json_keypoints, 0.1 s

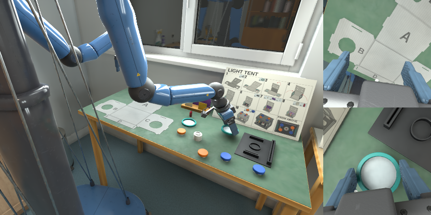R 305 -665 50, 16 -47 -87, -95 -32 0, 76. L 529 -60 228, 0 0 -100, 0 -100 0, 94. Base. Camera -462 -463 528, 87 16 -47, 19 -98 2
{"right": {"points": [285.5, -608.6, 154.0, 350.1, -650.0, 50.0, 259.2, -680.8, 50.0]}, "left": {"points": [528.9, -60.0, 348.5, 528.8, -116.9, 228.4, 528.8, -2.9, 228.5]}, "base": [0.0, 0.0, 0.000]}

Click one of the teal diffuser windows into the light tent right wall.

{"right": {"points": [279.0, -587.4, 196.0, 337.1, -629.6, 90.7, 255.9, -657.9, 92.4]}, "left": {"points": [528.6, -59.5, 348.7, 528.6, -116.5, 228.7, 528.6, -2.5, 228.7]}, "base": [-0.1, -0.1, 0.000]}
